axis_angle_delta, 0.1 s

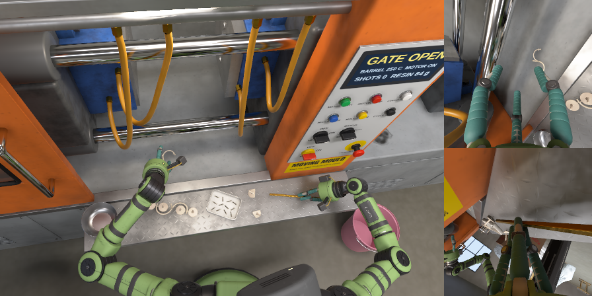R 500 -234 35, 5 68 -73, -6 -73 -68, 10. L 549 340 224, 76 2 -65, -34 -83 -43, 63. Camera 35 205 1332, 46 -7 -89, 2 -100 9

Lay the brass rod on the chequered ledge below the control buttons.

right position: 0.1 -0.4 -1.4; rotation: -0.53 -0.61 -0.59 0.2; gripper: 0.0
left position: 2.7 -0.3 -6.8; rotation: 0.82 0.55 -0.15 9.9; gripper: 5.9
